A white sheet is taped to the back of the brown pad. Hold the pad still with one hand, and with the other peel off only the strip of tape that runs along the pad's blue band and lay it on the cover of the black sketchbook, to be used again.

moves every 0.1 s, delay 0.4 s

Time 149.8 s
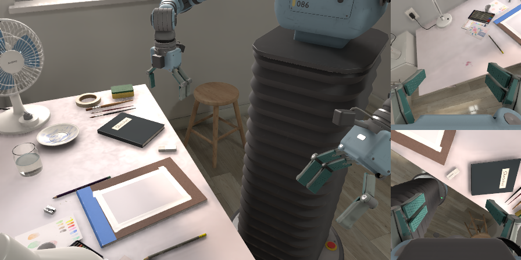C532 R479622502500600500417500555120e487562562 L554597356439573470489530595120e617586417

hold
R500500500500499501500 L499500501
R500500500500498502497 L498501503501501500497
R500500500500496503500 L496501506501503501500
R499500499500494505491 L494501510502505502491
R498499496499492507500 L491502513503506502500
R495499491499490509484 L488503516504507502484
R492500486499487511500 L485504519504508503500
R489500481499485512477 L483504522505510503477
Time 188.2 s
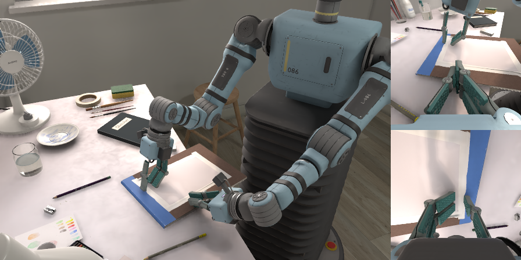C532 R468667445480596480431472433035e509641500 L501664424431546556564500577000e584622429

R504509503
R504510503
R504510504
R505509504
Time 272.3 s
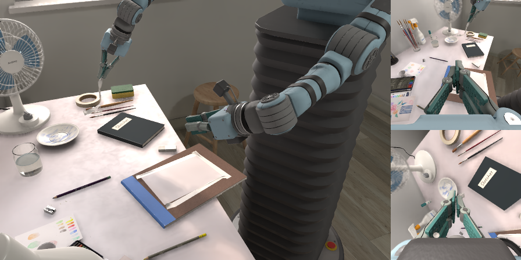C532 R423615524451587501587549498001e486538565 L501603424432547556564500577000e584560429

hold
hold
hold
hold
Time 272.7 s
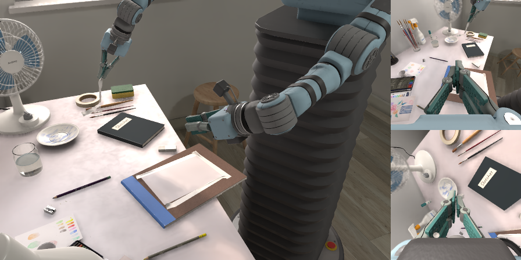C532 R423615524451587501587549498001e486538565 L501603424432547556564500577000e584560429

hold
hold
hold
hold
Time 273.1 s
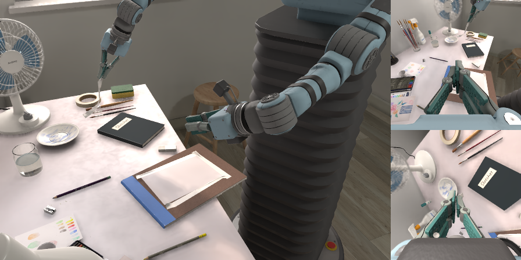C532 R423615524451587501587549498001e485538565 L501603424432547556564500577000e584560429

hold
hold
hold
R501501500
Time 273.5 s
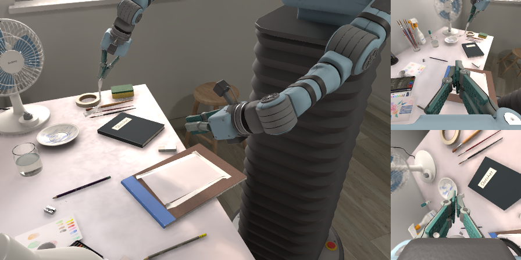C532 R423615524451587501587549498001e485538565 L501603424432547556564500577000e584560429

R503503500500501500500
R505507501
R506510501
R507513501
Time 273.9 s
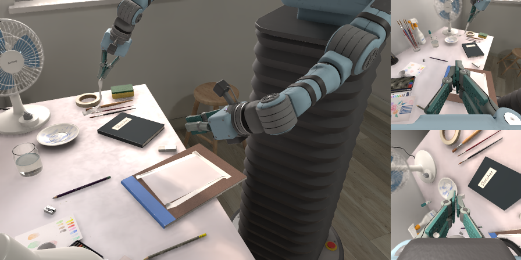C532 R423615524451587501587549498001e486538565 L501603424432547556564500577000e584560429

R509515501
R511517501500500501500
R511517501
R511518501
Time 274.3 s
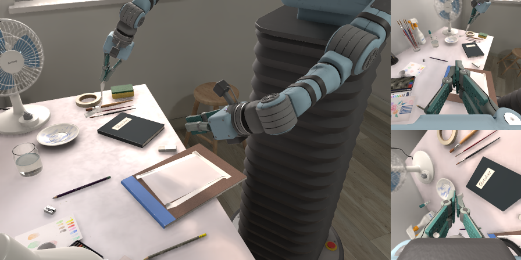C532 R424618524451587501587549497001e487541565 L501603424432547556564500577000e584560429

R511518501
R510517501
R509516501
R509514501
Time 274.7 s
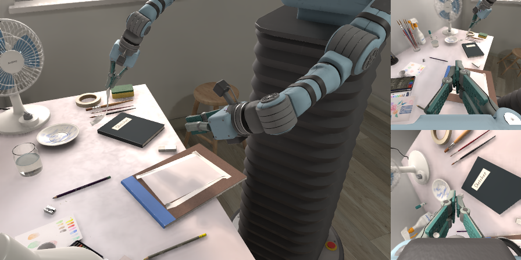C532 R428625525451587501587549498001e491548566 L501603424432547556564500577000e584560429

R508512500500500501500
R506508500
R503505500
hold
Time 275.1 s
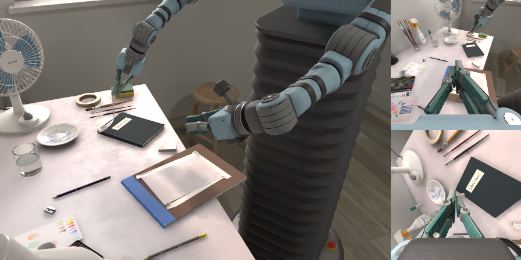C532 R432632525451587501587549498001e495555566 L501603424432547556564500577000e584560429

hold
hold
hold
hold
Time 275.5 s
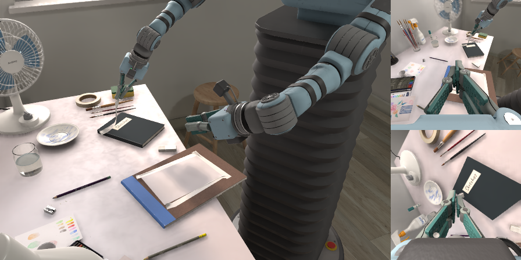C532 R434635525450586501586550498001e498559566 L501603424432547556564500577000e584560429

hold
hold
hold
hold
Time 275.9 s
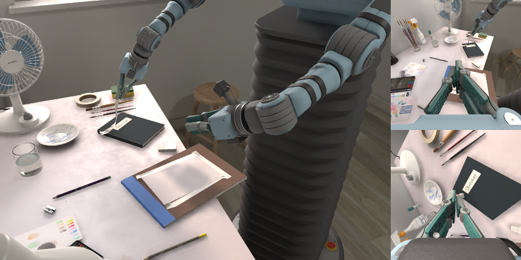C532 R434635525450587501586550498001e498559566 L501604424432547556564500577000e584560429

hold
hold
hold
R501500500
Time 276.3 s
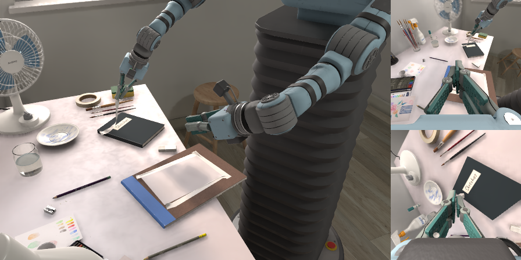C532 R434635525450587501586550498001e498559566 L501603424432547556564500577000e584560429

hold
hold
hold
hold
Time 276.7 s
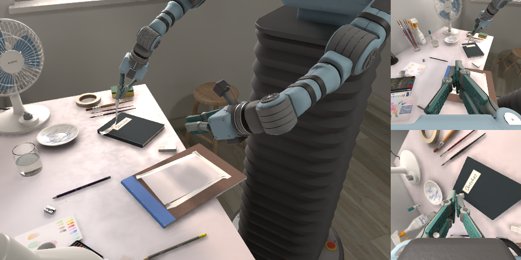C532 R434635525450586501586550498001e498559566 L501603424432547556564500577000e584560429

hold
hold
hold
hold
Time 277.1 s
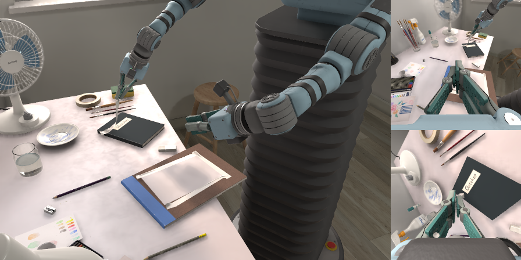C532 R434635525450587501586550498001e498559566 L501603424432547556564500577000e584560429

hold
hold
hold
hold
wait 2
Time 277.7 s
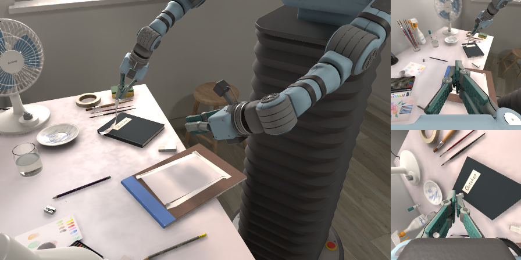C532 R434635525450587501586550498001e498559566 L501603424432547556564500577000e584560429

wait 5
R502500500
R504500500
R507501501
R509502501
R512505501
R515508500
R518512500
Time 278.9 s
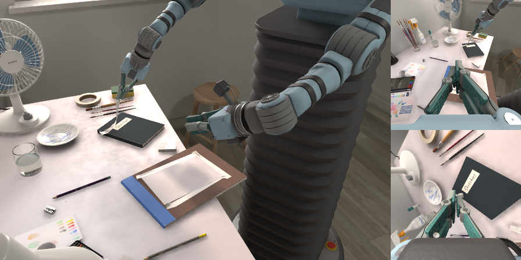C532 R435635525450586501586550498001e498559566 L501604424432547556564500577000e584560429

R519513500
R521515500
R521516501
R521517501
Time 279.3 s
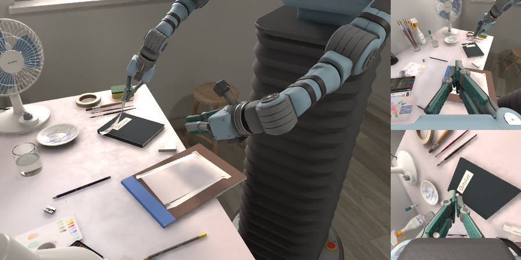C532 R441638526450586502586550498001e501560568 L501603424432547556564500577000e584560429

R521517500
R521518500
R520518501
R518517501
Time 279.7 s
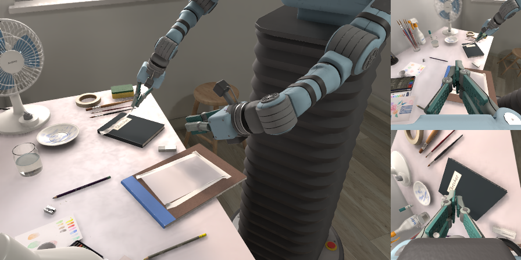C532 R449644526450586502586550498001e507565568 L501603424432547556564500577000e584560429

R517516500
R515515500
R512514501
R509512500
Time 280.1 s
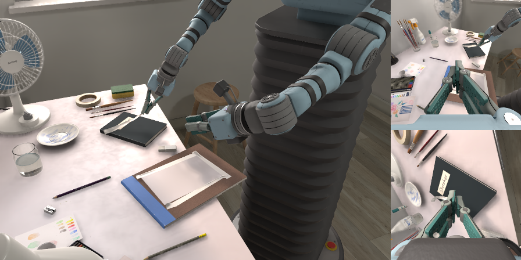C532 R457652526450586502586550498001e515571568 L501604424432547556564500577000e584560429

R505509500
R503507500
R501504500
hold
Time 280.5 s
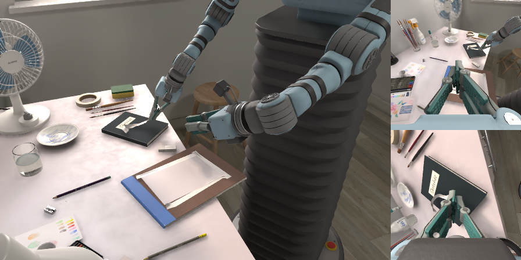C532 R462658526450586501586550498001e522576566 L501603424432547556564500577000e584560429

hold
hold
hold
hold
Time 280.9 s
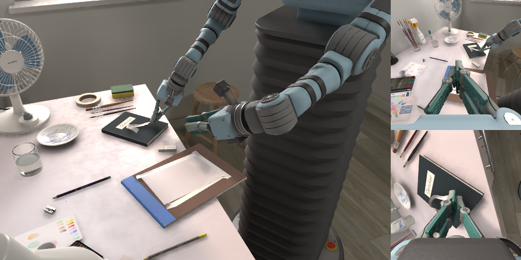C532 R463660526450586501586550498001e524577565 L501603424432547556564500577000e584560429

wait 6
R499498500500500499500
R498496500
R495492500500501498500
R493488500500502497500
R490484500499503496500
R488482500499503495500
R486480500499504495500
R485478500499504494500
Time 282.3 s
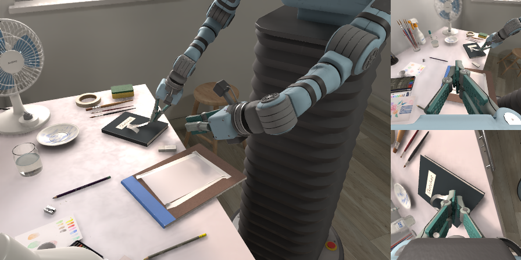C532 R462659526451587502587549497001e522576565 L501603424432547556564500577000e584560429

R485476499499504494500
R484474499499504494500
R484474500500505493500
R484474500499505493500
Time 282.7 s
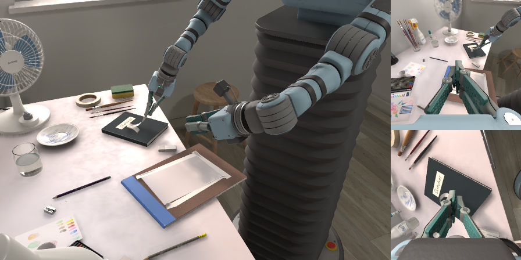C532 R458652526457590503590543493001e513570567 L501603424432547556564500577000e584560429

R484475500499504494500
R485476499499504494500
R486477500500504494500
R487479500500503495500
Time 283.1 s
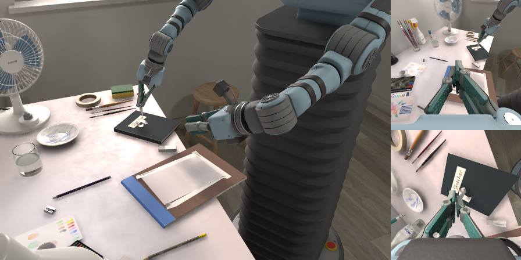C532 R451642526465594504593535487001e502561568 L501604424432547556564500577000e584560429

R489482500499503496500
R491485500499502497500
R494490500500502498500
R496494500500501498500
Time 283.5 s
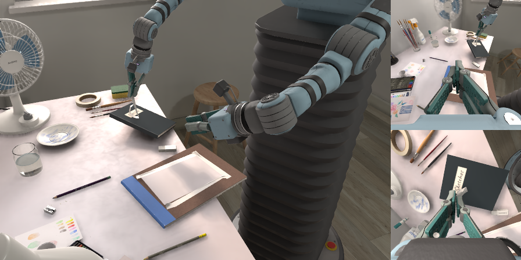C532 R445632526474596505595526481001e493550567 L501604424432547556564500577000e584560429

R499497500
R500498500500500500500
hold
hold
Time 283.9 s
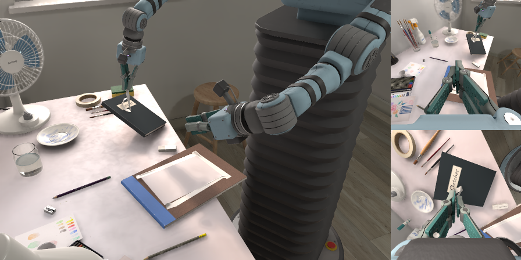C532 R441626526479598505595522478001e489545565 L501604424432547556564500577000e584560429

hold
hold
hold
hold
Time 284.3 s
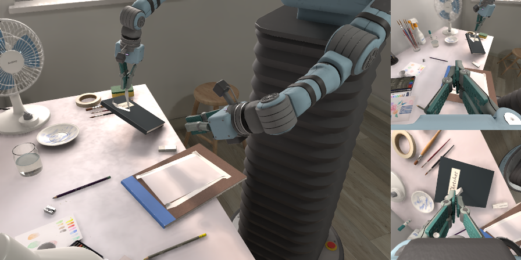C532 R441625526480598505595521477001e488545565 L501604424432547556564500577000e584560429

hold
hold
hold
hold
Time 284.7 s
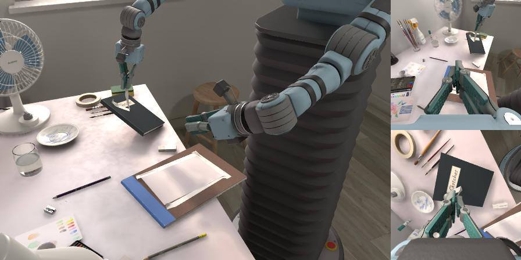C532 R441625526480598505595521477001e488545565 L501604424432547556564500577000e584560429

hold
R500500500
R500502500
R501504499
